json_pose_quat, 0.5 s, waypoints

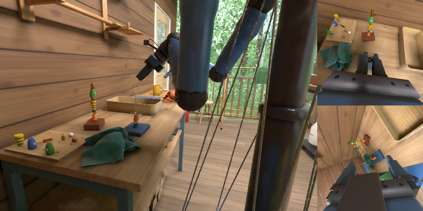R 580 -122 308, 17 77 -62, 0 -63 -78, 94. L 433 153 285, 61 37 -70, 52 -86 0, 17. Base. Camera -250 645 348, 73 -65 -24, -66 -75 2
{"right": {"position": [0.580, -0.122, 0.308], "rotation": [0.430, -0.899, 0.037, -0.080], "gripper": 0.094}, "left": {"position": [0.433, 0.153, 0.285], "rotation": [0.105, -0.888, -0.247, -0.373], "gripper": 0.017}, "base": [0.000, 0.000, 0.000]}

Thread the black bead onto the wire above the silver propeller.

{"right": {"position": [0.581, -0.122, 0.307]}, "left": {"position": [0.447, 0.151, 0.283], "rotation": [0.103, -0.890, -0.244, -0.372], "gripper": 0.009}}
